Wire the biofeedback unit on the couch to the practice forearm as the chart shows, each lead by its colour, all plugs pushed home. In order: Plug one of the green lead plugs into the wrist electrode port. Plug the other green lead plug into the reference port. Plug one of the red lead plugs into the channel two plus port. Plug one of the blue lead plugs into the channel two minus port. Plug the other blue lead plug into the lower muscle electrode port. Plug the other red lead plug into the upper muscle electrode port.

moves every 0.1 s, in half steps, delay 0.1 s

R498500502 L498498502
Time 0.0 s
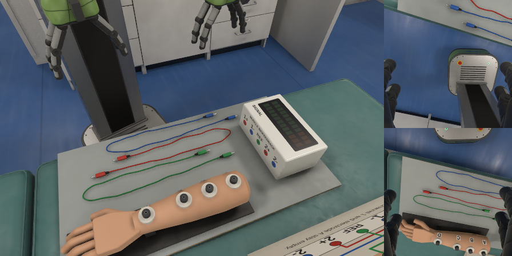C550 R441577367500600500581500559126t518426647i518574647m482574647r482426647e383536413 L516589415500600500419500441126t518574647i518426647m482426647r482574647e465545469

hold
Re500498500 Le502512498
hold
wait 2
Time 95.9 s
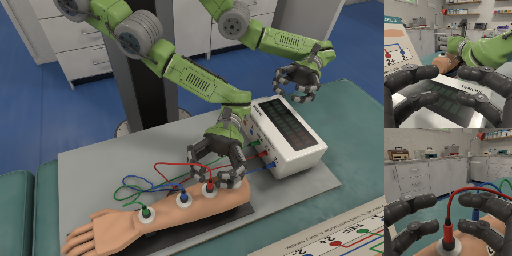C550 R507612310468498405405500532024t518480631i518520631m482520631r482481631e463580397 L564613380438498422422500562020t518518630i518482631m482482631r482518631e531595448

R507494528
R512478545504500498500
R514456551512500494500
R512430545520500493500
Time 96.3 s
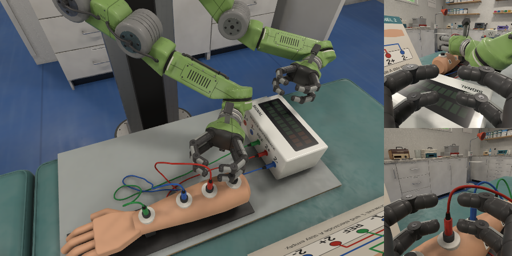C550 R509610317468500405405500532021t518482630i518519631m482518631r482481631e461580401 L564613380438498422422500563020t518518630i518482631m482482631r482518631e531595448

R507412532524500491500
R503402518524500491500
R502398510524502491500
R502404506524502493500
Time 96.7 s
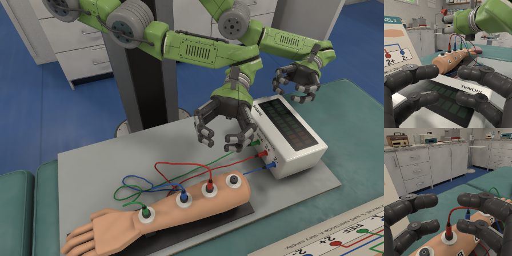C550 R511592323470518407405501531020t518482630i518519631m482518631r482481631e456573404 L564613380437498422422500563020t518518630i518482631m482482631r482518631e531595448

R500416504520502493500
R498442504514500495500e504464496 Le500502500
hold
R496492502
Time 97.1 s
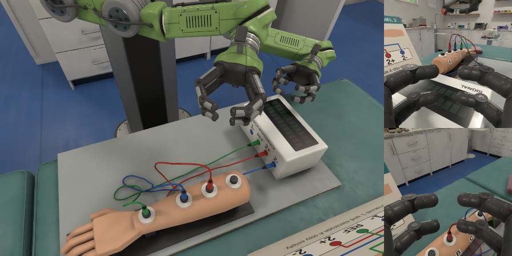C550 R511578324470532410405500531020t518482630i518519631m482518631r482481631e457567404 L564613380438498422422500563020t518518630i518482631m482482631r482518631e531595448

hold
hold
hold
hold
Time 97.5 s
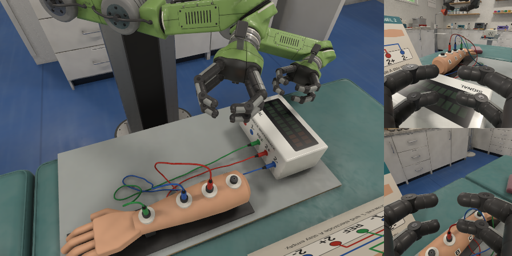C550 R511578323470532410405500531020t518482630i518519631m482518631r482481631e457567404 L564613380438498422422500562020t518518630i518482631m482482631r482518631e531595448

hold
hold
hold
hold
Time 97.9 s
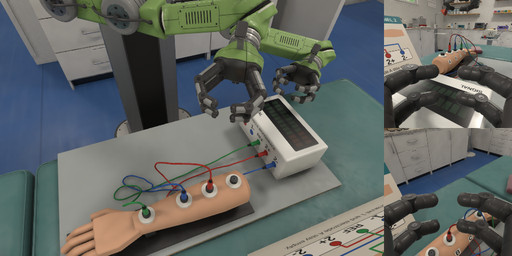C550 R511578324470532410405500531020t518482630i518519631m482518631r482481631e457567404 L564613380438498422422500562020t518518630i518482631m482482631r482518631e531595448

hold
hold
hold
hold
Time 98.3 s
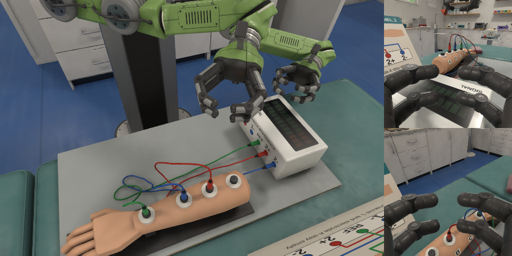C550 R511578323470532410405500531020t518482630i518519631m482518631r482481631e457567404 L564613380438498422422500562020t518518630i518482631m482482631r482518631e531595448

done
